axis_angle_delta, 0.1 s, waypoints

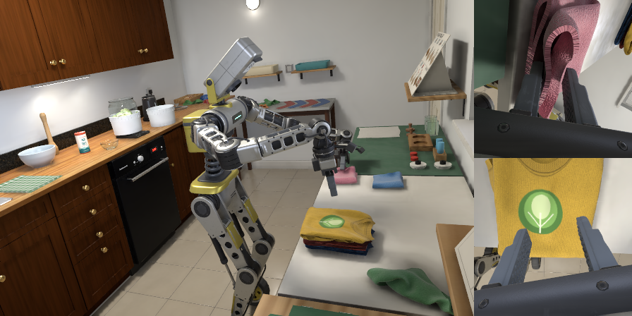R 547 -333 1002, 13 3 -99, 24 -97 0, 50. L 517 260 834, -2 -83 -56, -1 -56 83, 22. Base. Camera 702 -1428 1501, -38 87 -31, 93 35 -14

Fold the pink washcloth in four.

right position: 0.0 0.0 0.0; rotation: 0.00 -0.77 0.64 0.9
left position: -0.3 0.7 0.0; rotation: 0.99 0.09 -0.07 0.5
base: 0.0 0.0 0.0
